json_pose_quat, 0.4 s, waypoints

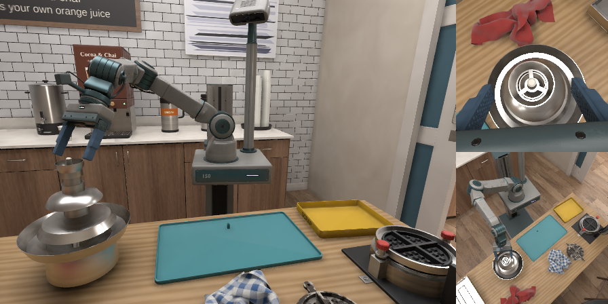R 579 -373 1102, 49 -24 -84, -44 -90 0, 90. Camera 1165 -52 1254, -97 7 -25, 7 100 1
{"arm": {"position": [0.579, -0.373, 1.102], "rotation": [0.064, 0.934, -0.217, 0.279], "gripper": 0.090}}

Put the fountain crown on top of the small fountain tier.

{"arm": {"position": [0.545, -0.357, 1.159], "rotation": [0.064, 0.934, -0.217, 0.278], "gripper": 0.094}}
